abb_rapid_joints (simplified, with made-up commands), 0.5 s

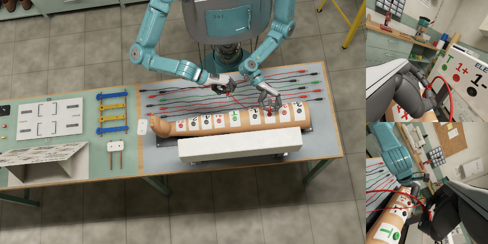R joints 41 35 -40 118 69 -58 -38, 446 -39 271, 40 30 -87, 1 94 34, 1, tips 17 34 106, 19 57 107, 7 44 66. L joints 14 5 -42 101 -57 -79 145, 521 133 178, 91 -15 -40, -18 -98 -3, 1, tips 18 -35 106, 18 -57 108, 7 -44 65. Torso joints 389. Base. Camera 1070 -81 1808, -32 -10 -94, 8 99 -13
T_ROB_R: MoveAbsJ [41.4,34.8,-40.5,118.2,68.6,-57.6,-37.7], v10, fine, tool0;
T_ROB_R: g_MoveTo 1.4;
T_ROB_R: Set_thumb [17.3,34.3,106.1];
T_ROB_R: Set_index [18.5,56.9,107.5];
T_ROB_R: Set_middle [6.6,44.4,66.0];
T_ROB_L: MoveAbsJ [14.0,5.5,-42.1,101.1,-57.5,-79.5,145.0], v10, fine, tool0;
T_ROB_L: g_MoveTo 1.0;
T_ROB_L: Set_thumb [18.0,-34.8,106.4];
T_ROB_L: Set_index [18.4,-57.4,108.1];
T_ROB_L: Set_middle [6.7,-44.2,65.0];
Set_torso [389.5];
Set_base [0.0,0.0,0.0];

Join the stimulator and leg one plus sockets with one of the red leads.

T_ROB_R: MoveAbsJ [41.5,34.7,-40.5,118.1,68.6,-57.6,-37.7], v10, fine, tool0;
T_ROB_R: g_MoveTo 0.0;
T_ROB_R: Set_thumb [17.7,37.1,105.0];
T_ROB_R: Set_index [19.5,54.3,106.6];
T_ROB_R: Set_middle [6.6,44.5,66.2];
T_ROB_L: MoveAbsJ [13.8,5.5,-42.2,98.9,-58.1,-78.2,147.0], v30, fine, tool0;
T_ROB_L: g_MoveTo 0.0;
T_ROB_L: Set_thumb [18.7,-38.3,104.8];
T_ROB_L: Set_index [18.4,-54.3,106.7];
T_ROB_L: Set_middle [6.7,-44.3,64.5];
